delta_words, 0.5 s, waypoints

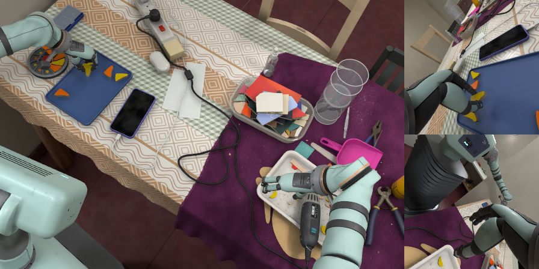R 249 983 333, -9 99 9, -97 -11 21, 61, tips 12 3 105, 18 76 105, 3 76 105. L -262 1110 745, 0 100 0, -98 0 -18, 7, tips 13 -25 105, 13 -52 105, 6 -37 57. Base. Camera 1155, 6 90 44, 100 -7 0

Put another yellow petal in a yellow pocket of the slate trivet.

R right 0 tipaway 0 open 1t500500500i499501500m500500500 L left 13 up 1 away 7 tipaway 1 ccw 5 close 7t501494499i501505499m500500499 B500500500
